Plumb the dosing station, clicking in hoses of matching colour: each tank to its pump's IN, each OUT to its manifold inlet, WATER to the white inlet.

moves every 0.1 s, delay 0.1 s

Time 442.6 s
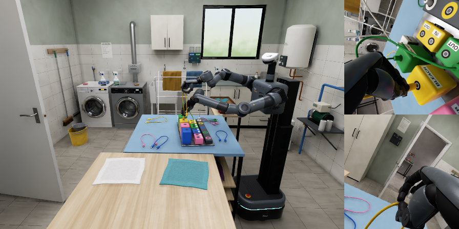C520 R521596636457590494410458515000t516537609i524550609m506545563r486543556e616572711 L525646647448582476514480403000t514458624i523453624m506448625r487453621e627618600

hold
hold
hold
hold
hold
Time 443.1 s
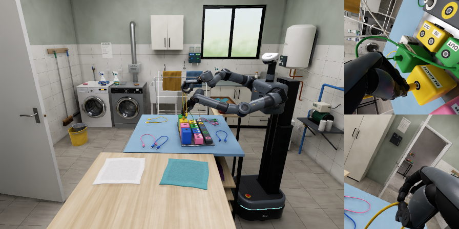C520 R521596636457590494410458515000t516537609i524550609m506545563r486543556e616572711 L525646647448582476514480403000t514458624i523453624m506448625r487453621e627618600

hold
hold
L500502499505500502500
L500502498510500504500
L501502497513500504500
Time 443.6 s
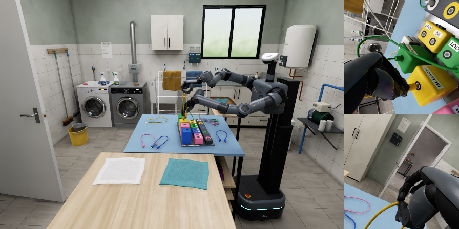C520 R521596636457590494410458515000t516537609i524550609m506545563r486543556e616572711 L525646647446582480515485402000t514458624i523453624m506448625r487453621e627620599

L501502496513500504500
L500502496513500504500
L500502497513500505500
L500502498513500505500
L501502497512500504500
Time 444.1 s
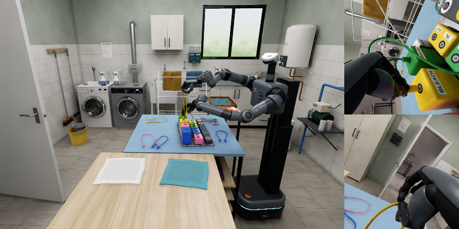C520 R521596636457590494410458515000t516537609i524550609m506545563r486543556e616572711 L525646646440580500514510402000t514458624i523453624m506447625r487453621e633630595

L500502498507500502500
hold
hold
hold
hold
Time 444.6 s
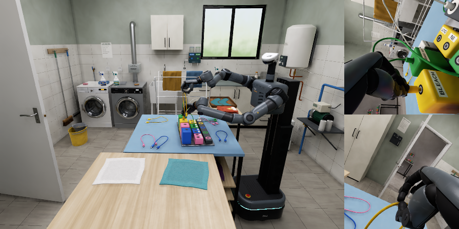C520 R521596636457590494410458515000t516537609i524550609m506545563r486543556e616572711 L525646646438578506514519403000t514458624i523453624m506447625r487453621e635634595

L500501500
hold
hold
hold
hold
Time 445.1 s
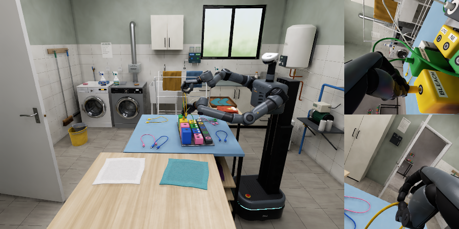C520 R521596636457590494410458515000t516537609i524550609m506545563r486543556e616572711 L525646646438578506514519403000t514458624i523453624m506447625r487453621e635634595

hold
hold
hold
hold
hold
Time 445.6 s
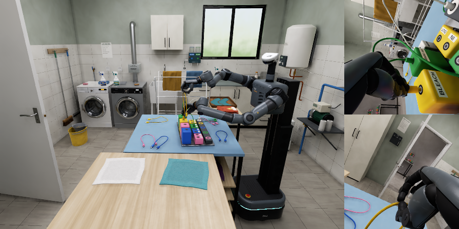C520 R521596636457590494410458515000t516537609i524550609m506545563r486543556e616572711 L525646646438578506514519403000t514458624i523453624m506447625r487453621e635634595

L499506501t506473489i499512495m500509496
L498511501t506471487i499513494m500510495
L498515500499500499500t507471487i499513494
L498516500499500498500
L497520499
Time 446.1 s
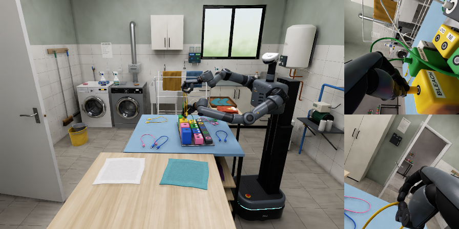C520 R522596636457590494410458515000t516537609i524550609m506545563r486543556e616572711 L525648646437578506514519403000t513457624i523454624m506447625r487453621e635635595

L495523499499500498500
Rt502508496 L494522498498500497500
L494525498
hold
L493525497
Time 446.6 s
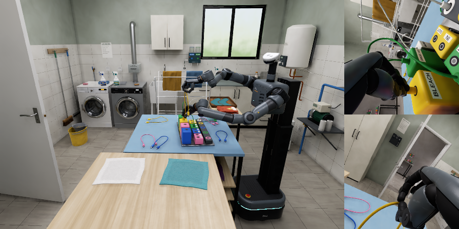C520 R523595636456590494411458515000t516537609i524550609m506545563r486543556e616572711 L526650647438578506513519403000t513457624i523454623m506447626r487453621e635635596

hold
hold
hold
hold
hold
